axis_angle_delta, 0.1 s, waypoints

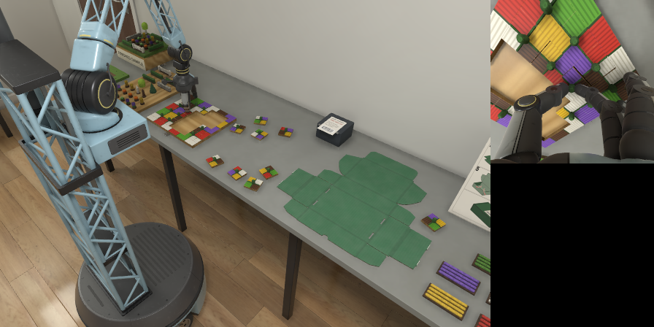R 554 205 42, -1 0 -100, 68 73 0, 9, tips 0 -18 176, 30 99 175, 0 14 178, -30 102 174. Base. Camera -286 -1077 999, 51 54 -66, 71 -70 -2

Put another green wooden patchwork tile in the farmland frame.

position: -0.1 0.3 -0.2; rotation: -0.58 -0.12 -0.81 0.7; gripper: 0.0; thumb: 0.0 0.8 -0.3; index: 0.0 0.0 0.0; middle: 0.0 -1.2 -0.4; ring: 0.0 0.6 -0.4
base: -0.1 0.0 0.0
